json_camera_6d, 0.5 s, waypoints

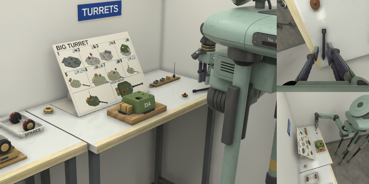R 312 -58 1783, -3 91 40, -48 -37 80, 25. Base. Camera 612, 2 -94 -34
{"arm": {"position": [0.312, -0.058, 1.783], "rotation": [-0.878, 0.170, -0.448, -0.478, -0.366, 0.798], "gripper": 0.025}, "base": [0.000, 0.000, 0.000]}

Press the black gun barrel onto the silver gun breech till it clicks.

{"arm": {"position": [0.324, -0.057, 1.798], "rotation": [-0.879, 0.147, -0.454, -0.476, -0.311, 0.823], "gripper": 0.025}, "base": [0.000, 0.000, 0.000]}
